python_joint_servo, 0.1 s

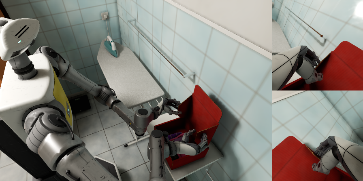R joints 44 69 -71 120 156 71 12, 676 -309 250, 87 47 -15, 47 -88 0, 32, tips 15 27 134, 25 75 136, 7 75 135, -12 75 131. L joints 40 -4 -62 78 -40 -87 160, 678 -138 251, 83 -44 -35, -47 -89 0, 33, tips 15 -26 134, 25 -76 136, 6 -75 135, -11 -75 131. Torso joints 897. Base. Camera 262 -620 999, 24 67 -70, 92 -39 -6
right.servo_j([0.772, 1.201, -1.236, 2.090, 2.723, 1.233, 0.211])
right.gripper.move(0.032)
right.move_thumb(0.015, 0.027, 0.134)
right.move_index(0.025, 0.075, 0.136)
right.move_middle(0.007, 0.075, 0.135)
right.move_ring(-0.012, 0.075, 0.131)
left.servo_j([0.705, -0.071, -1.087, 1.361, -0.704, -1.523, 2.794])
left.gripper.move(0.033)
left.move_thumb(0.015, -0.026, 0.134)
left.move_index(0.025, -0.076, 0.136)
left.move_middle(0.006, -0.075, 0.135)
left.move_ring(-0.011, -0.075, 0.131)
torso.move(0.897)
base.move(0.000, 0.000, 0.000)

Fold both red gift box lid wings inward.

right.servo_j([0.775, 1.189, -1.237, 2.096, 2.724, 1.246, 0.202])
right.gripper.move(0.031)
right.move_thumb(0.014, 0.027, 0.134)
right.move_index(0.025, 0.072, 0.136)
right.move_middle(0.007, 0.074, 0.135)
left.servo_j([0.728, -0.068, -1.116, 1.355, -0.676, -1.545, 2.817])
left.gripper.move(0.032)
left.move_thumb(0.014, -0.026, 0.134)
left.move_index(0.025, -0.073, 0.135)
left.move_ring(-0.011, -0.076, 0.131)
